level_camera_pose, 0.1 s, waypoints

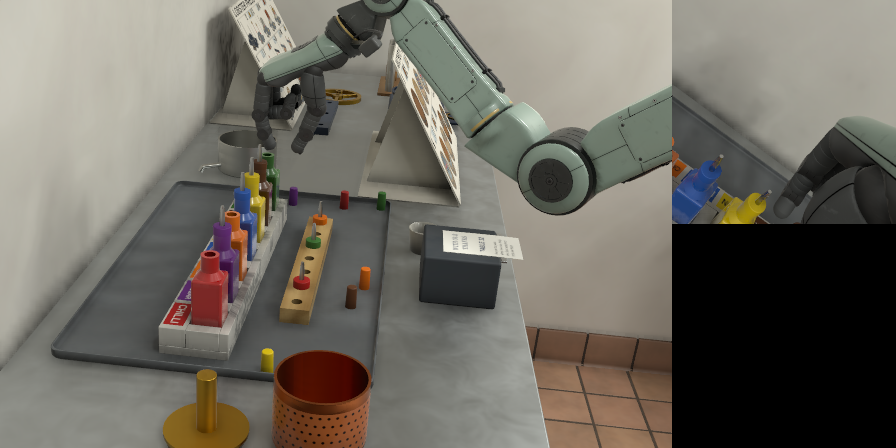R -52 397 1214, -6 100 1, -99 -6 11, 11, tips 19 35 148, 21 76 150, 8 54 82, -14 50 73. Base. Camera 594, 3 40 92, 100 -6 0
R487599553494600501401494511011t500500500i500500500m500500500r500500500 B500500500

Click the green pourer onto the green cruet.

R500614553495600501401495511012i500501500m500499505r500499505
